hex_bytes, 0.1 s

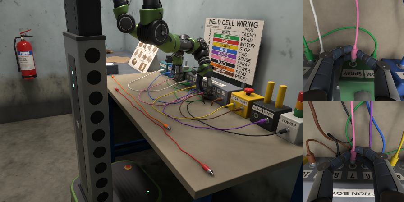R 282 389 1138, 0 100 0, -53 0 85, 7, tips 0 -13 143, 12 11 146, -12 11 146. L 164 387 1404, 0 100 0, -39 0 92, 8, tips 0 14 143, 12 -11 145, -12 -11 145. Base. Camera 436, 1 37 93, 100 -2 0

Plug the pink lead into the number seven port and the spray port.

7EC8017FD800800800FF78008008008008008008008008007F07FE805800800800FFF800800800800800800800800800800800800
